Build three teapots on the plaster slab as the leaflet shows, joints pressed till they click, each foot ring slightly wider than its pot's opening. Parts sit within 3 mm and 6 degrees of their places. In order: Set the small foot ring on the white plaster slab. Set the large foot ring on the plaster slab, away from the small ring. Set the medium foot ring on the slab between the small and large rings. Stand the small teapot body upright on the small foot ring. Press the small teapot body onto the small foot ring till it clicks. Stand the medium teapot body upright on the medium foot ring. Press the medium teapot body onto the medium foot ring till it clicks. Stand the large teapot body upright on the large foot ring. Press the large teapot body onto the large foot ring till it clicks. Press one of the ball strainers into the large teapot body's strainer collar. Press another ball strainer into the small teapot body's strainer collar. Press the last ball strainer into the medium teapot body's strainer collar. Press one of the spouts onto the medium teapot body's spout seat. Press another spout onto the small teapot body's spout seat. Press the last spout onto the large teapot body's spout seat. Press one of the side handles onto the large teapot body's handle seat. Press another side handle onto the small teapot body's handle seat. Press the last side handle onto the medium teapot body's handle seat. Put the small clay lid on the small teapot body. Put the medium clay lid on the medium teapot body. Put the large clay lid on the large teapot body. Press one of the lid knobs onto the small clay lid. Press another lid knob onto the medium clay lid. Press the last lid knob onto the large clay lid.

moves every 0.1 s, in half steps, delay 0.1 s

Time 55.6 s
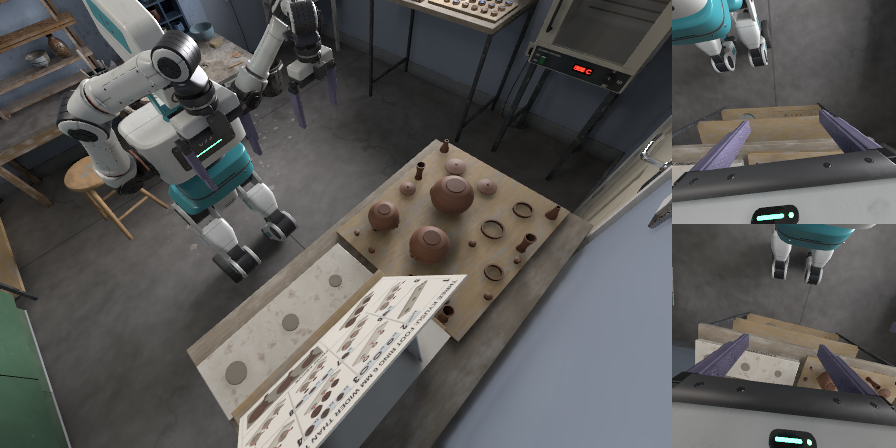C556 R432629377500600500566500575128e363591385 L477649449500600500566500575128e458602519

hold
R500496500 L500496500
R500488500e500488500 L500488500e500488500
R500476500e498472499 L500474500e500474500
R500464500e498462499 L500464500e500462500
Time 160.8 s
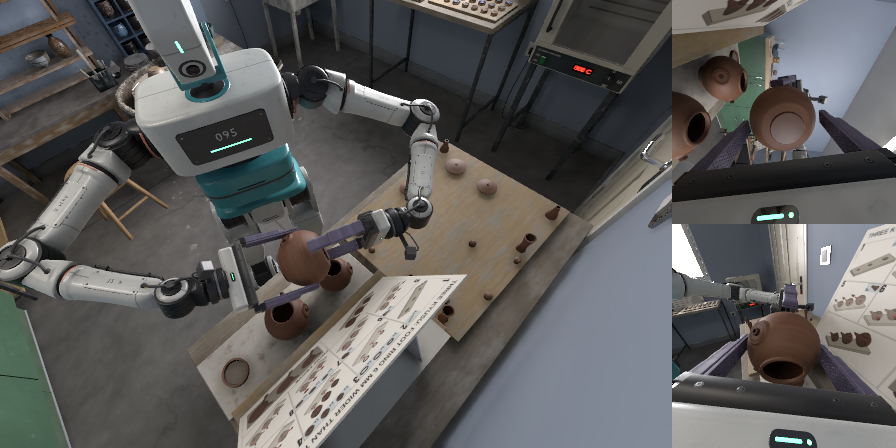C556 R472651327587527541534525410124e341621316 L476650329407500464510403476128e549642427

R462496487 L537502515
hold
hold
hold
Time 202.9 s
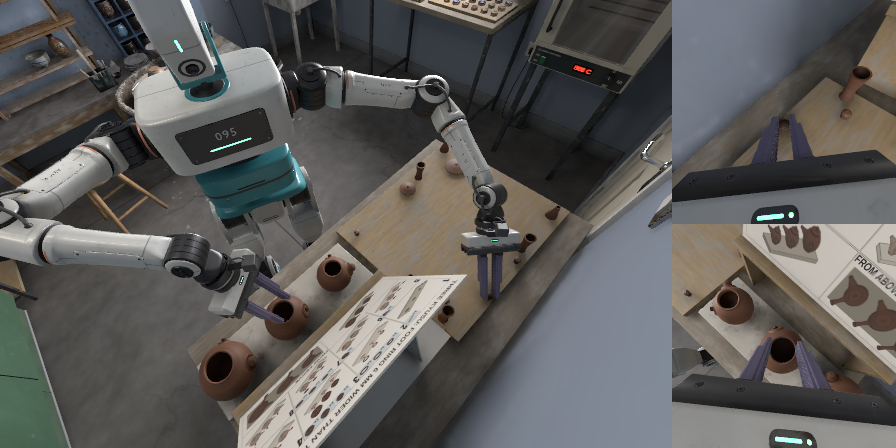C556 R456671305541591492480500402045e356592316 L587702318504571430400500494019e553627428

L497488496
L499478497
L497468501501500503500
L488438507503494508500
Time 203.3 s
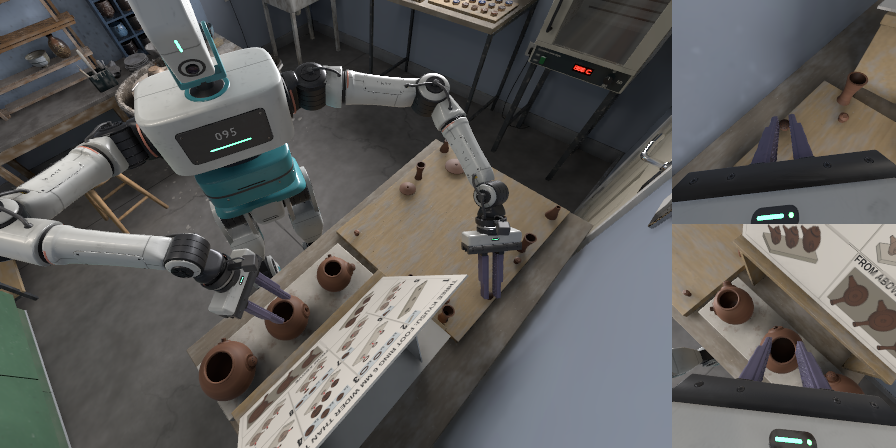C556 R456671305541591492480500402045e356592316 L586699318504571430400500494019e554625429

L474412512506486516500
L455408521510480522500
L435418529511476527500
L420432533511474527500
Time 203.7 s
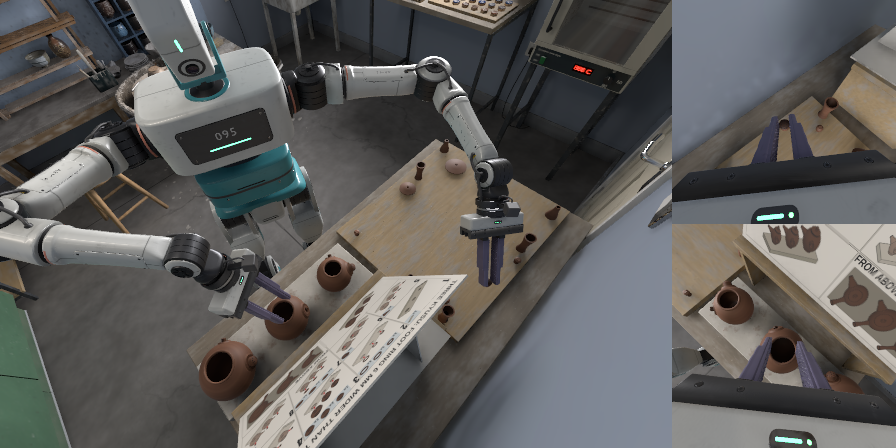C556 R456671305541591492480500402045e356592316 L579681321503575434402488482019e554618435

L411442534511476527500
L403452532511476529500
L398458530512476530500
L394464523512476530500
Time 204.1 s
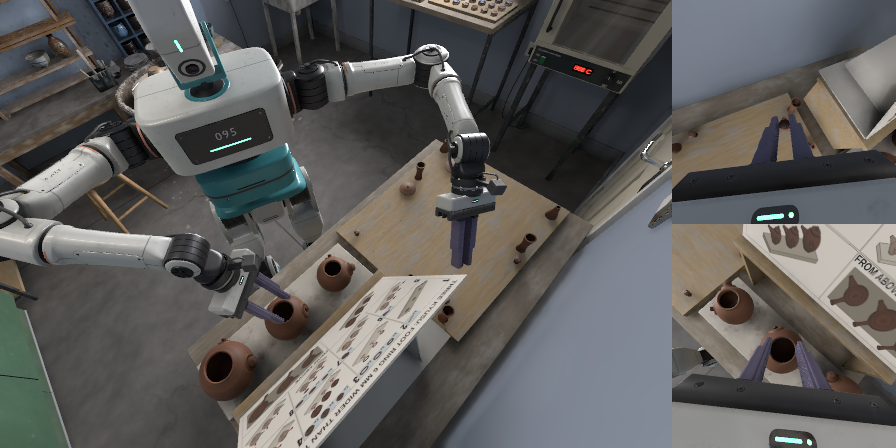C556 R456671305541591492480500402045e356592316 L559669328499580440412471462019e554614443

L390472519513476528500
L387478511511476527500
L386484502511474529500e501484470
L384490492511474529500e501480454
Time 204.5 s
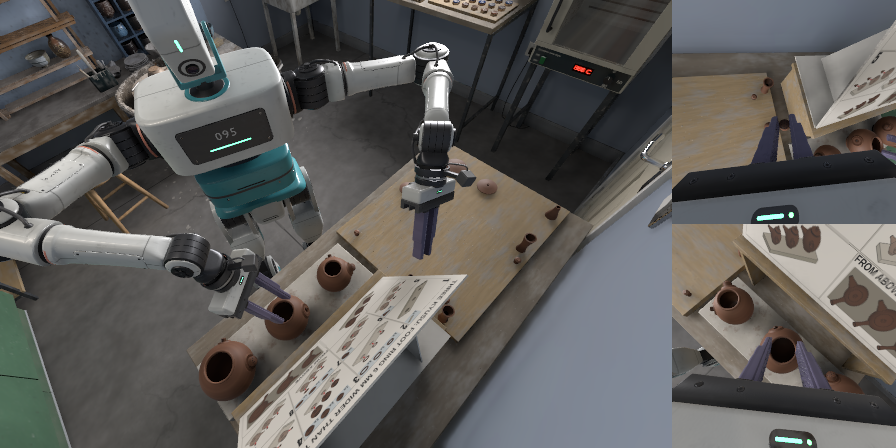C556 R456671305541591492480500402045e356592316 L536663332493584446428458444019e554613442

R500502500 L386496484511476527500e501484441
R503510499499500497500 L388504474513476528500e498482428
R504520500 L393512465511476529500
R501522498 L397520456511474529500
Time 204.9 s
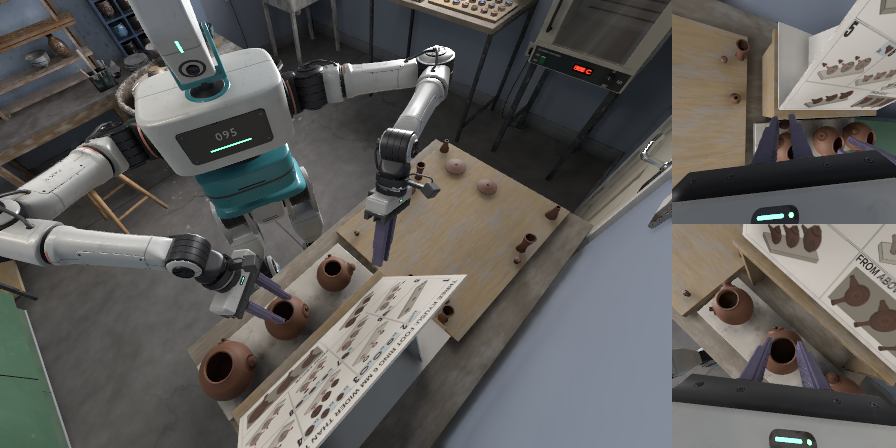C556 R457673305542590491480500402045e356592316 L511662327485586452450451429019e554609430

R501516498 L400528453511474529500
R501514498 L406536452510474527500
R500514500 L410544451510474527500
R500514500 L415556456509474528500e474518428
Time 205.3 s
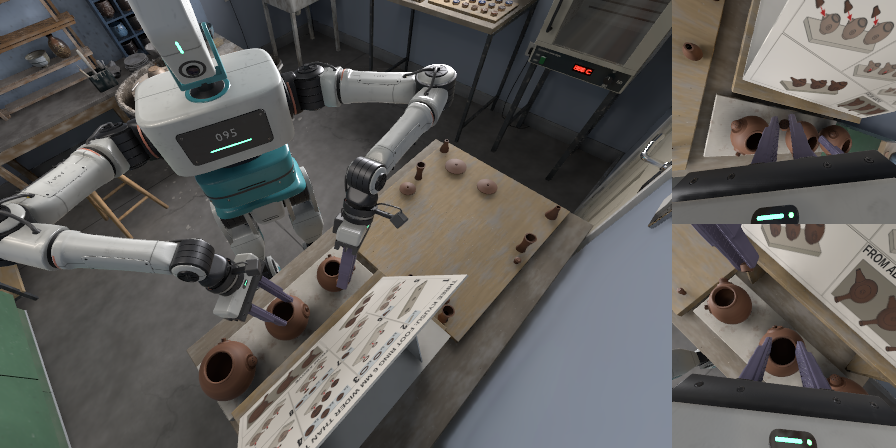C556 R457676305542590491480500402045e357594316 L490669317476586455475450417019e550608410

R500518500 L423566462510476527500
L442560473508480521500
L461548484506486516500
L484526492502492510500
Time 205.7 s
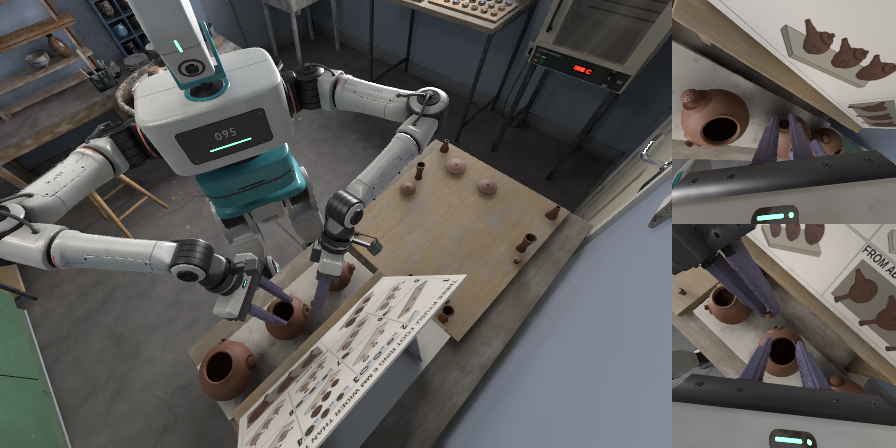C556 R457676305543590491480500402045e357594316 L474682310469584456498453412019e545614396

L496508498
hold
hold
hold
hold
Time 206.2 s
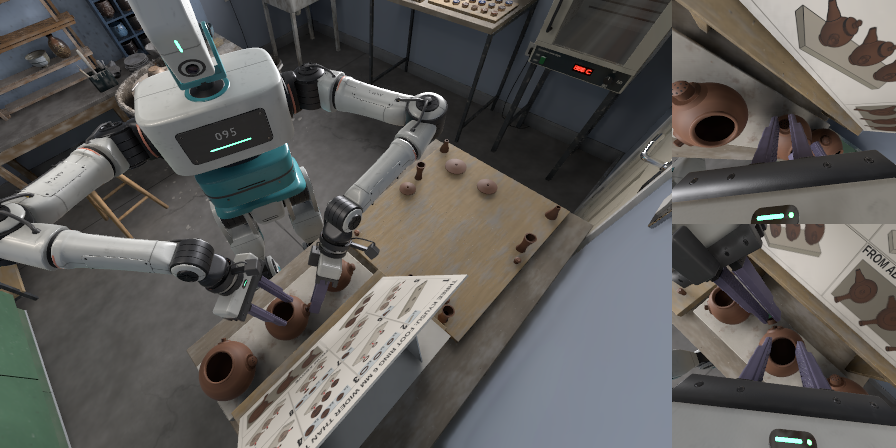C556 R457676305543590491480500402045e357594316 L473684310467583456501454411019e544616395

L502502496
L504502495
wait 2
L501502498
hold
R498520499501500503500 L499502497
R497522501 L496504498501500498500
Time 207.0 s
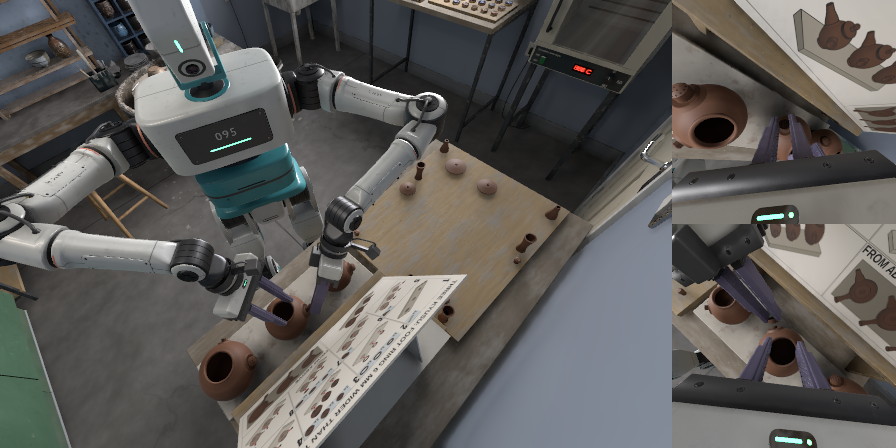C556 R457676305543590491480500402045e357594316 L473684309467584456501454411019e544616395

R496526500502500505500 L495506497
R496530500 L493506497
R496532500 L491506496
L489508495
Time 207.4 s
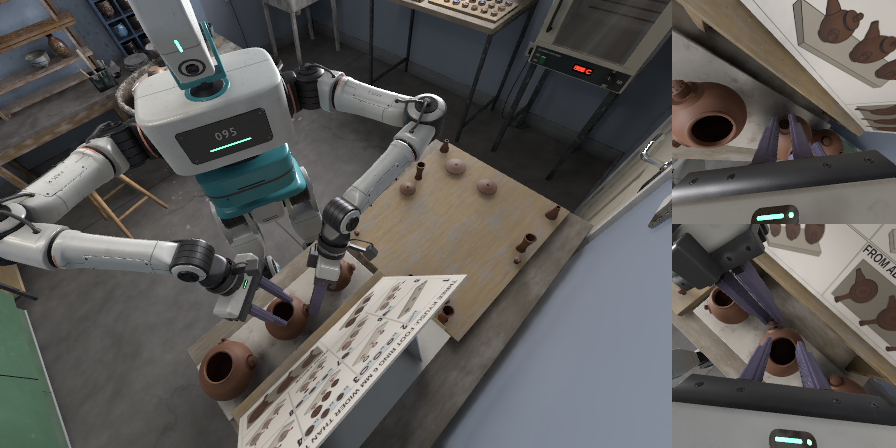C556 R457676305542590491480500402045e357594316 L472684309468584456501454411019e543616394

R497532501 L489508495
R499532502 L489508495
R501532503 L485510495
R504530502 L480512495501502503500
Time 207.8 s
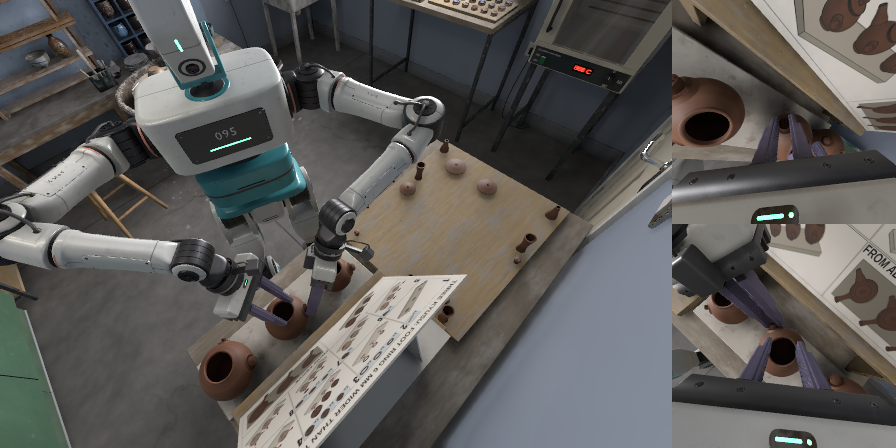C556 R457676305542590491480500402045e357594316 L471685309469584456501454411019e542616392

L476514495
R505530503502498501500
hold
hold
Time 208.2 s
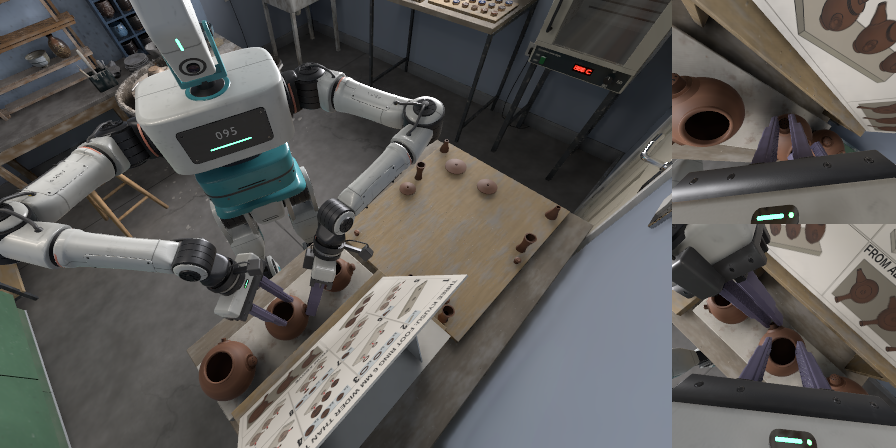C556 R457676305541591491480499402045e358594316 L471685309470584455501454411019e542616392

R501530503502500501500 L482510496501502503500
R499530502 L488508497
R497532501 L495506497499500502500
R496532500 L499504497500500500500
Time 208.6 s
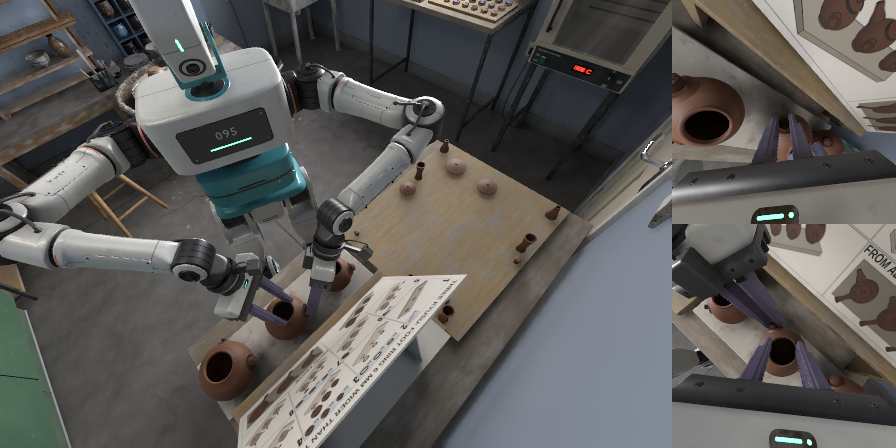C556 R457676305541591491480500402045e357594316 L470685309470584455501454411019e542616392

L501502498
L505500498
hold
hold
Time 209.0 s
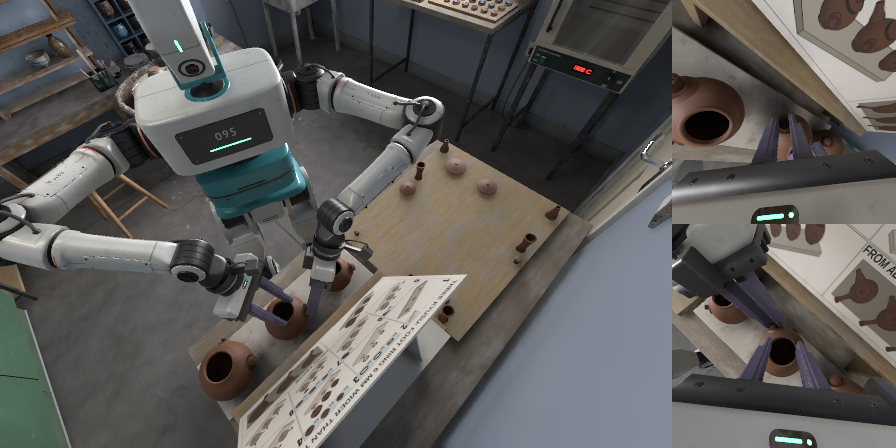C556 R457676305542590491480500402045e357595316 L470685309470584455501453412019e542616392

R496520500e504498500 L503500499
R498510499501500503500e504494502 L501502498500500500511
R500508500 L501502498
R500506500500500500500
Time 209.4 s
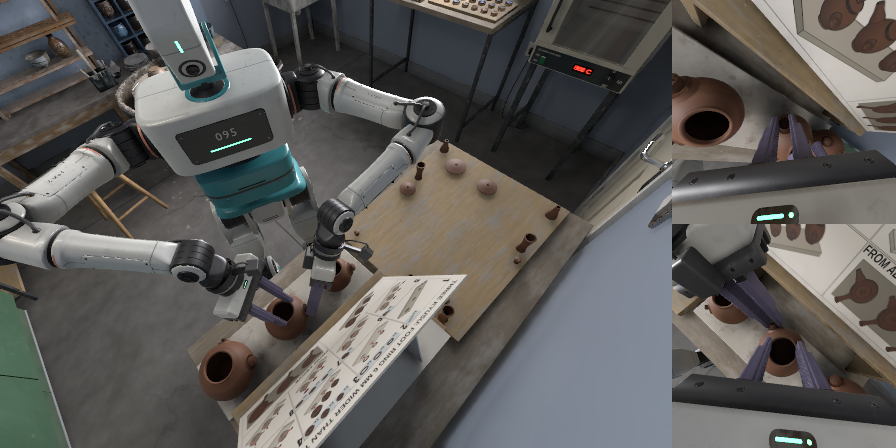C556 R457676305542590492480500402045e357594316 L470685309470584455501453412019e542616392

hold
hold
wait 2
L504496502
L511488505
